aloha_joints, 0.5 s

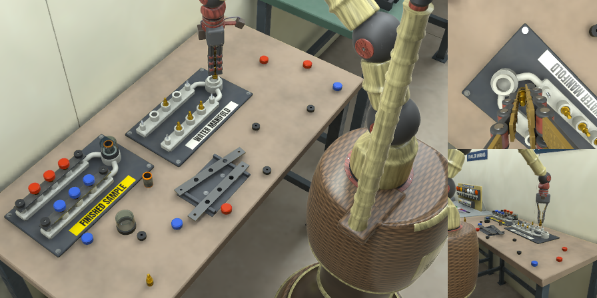R joints 1 23 24 86 0 48 -53, 648 -9 1011, -1 0 -100, -79 61 0, 10. Torso joints 282. Base. Camera -358 1042 2297, 44 -48 -76, -74 -67 0
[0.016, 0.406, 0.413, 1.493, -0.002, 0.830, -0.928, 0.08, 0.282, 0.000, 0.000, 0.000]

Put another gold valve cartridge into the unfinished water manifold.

[-0.126, 0.562, 0.358, 1.311, 0.003, 0.906, -0.838, 0.00, 0.282, 0.000, 0.000, 0.000]
